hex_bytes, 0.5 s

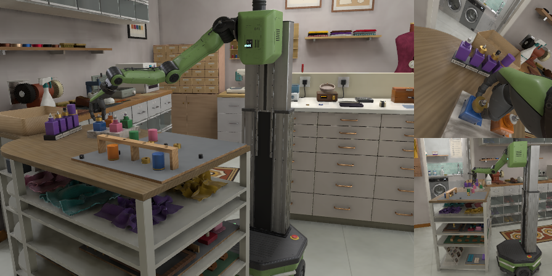R -514 289 1636, 0 100 0, -89 0 45, 5, tips 1 33 124, 28 63 125, 7 45 69, -10 41 62. Base. Camera 1260, 0 24 97, 100 2 0

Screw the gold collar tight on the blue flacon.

800800800800800800CD28527948027A186F809800800800800800800800800800
